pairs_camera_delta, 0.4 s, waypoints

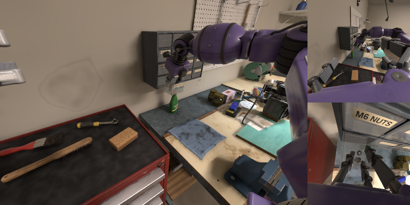R 96 -111 732, -11 48 87, 88 -37 31, 27. L -260 -75 246, 68 -30 67, 72 9 -69, 128. Camera 438, 0 -87 -50

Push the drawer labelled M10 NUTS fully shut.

R: position x=+15 y=-42 z=-53 rotation rx=+0.8 ry=-0.8 rz=+0.4 | L: position x=+0 y=+0 z=+0
